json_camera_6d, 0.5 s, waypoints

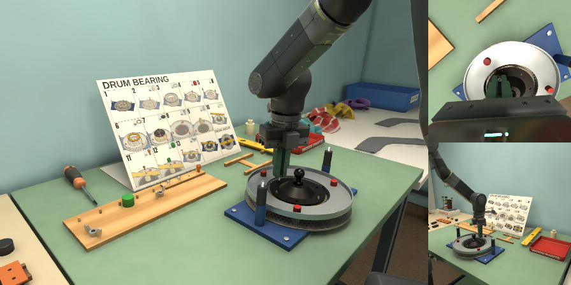R 163 72 751, -2 94 34, 96 -7 26, 7. Base. Camera 1239, 2 -94 -34
{"arm": {"position": [0.163, 0.072, 0.751], "rotation": [-0.265, -0.334, 0.905, 0.964, -0.069, 0.257], "gripper": 0.007}, "base": [0.000, 0.000, 0.000]}

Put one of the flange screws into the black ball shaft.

{"arm": {"position": [0.162, 0.077, 0.753], "rotation": [-0.263, -0.335, 0.905, 0.965, -0.068, 0.255], "gripper": 0.000}, "base": [0.000, 0.000, 0.000]}
